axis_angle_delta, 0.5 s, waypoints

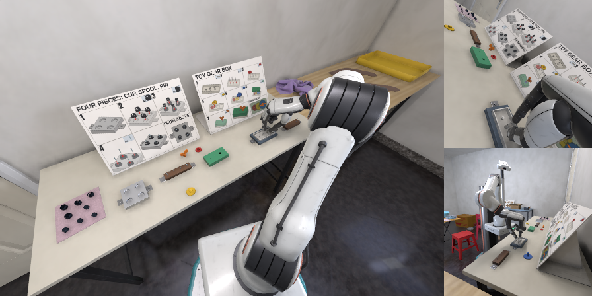R 560 -245 60, 14 16 -98, 48 85 21, 0, tips 21 51 177, 23 82 179, 9 62 105, -14 57 94, -30 56 84. Base. Head -15 49. Camera 17 135 622, 64 -17 -75, -25 -97 0

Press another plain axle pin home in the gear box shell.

position: -0.1 0.0 -1.5; gripper: 0.0; thumb: 0.0 -0.1 0.0; index: -0.1 0.0 0.0; middle: 0.0 0.0 0.0; ring: 0.0 0.0 0.0; little: 0.0 0.0 -0.1
base: 0.0 0.0 0.0
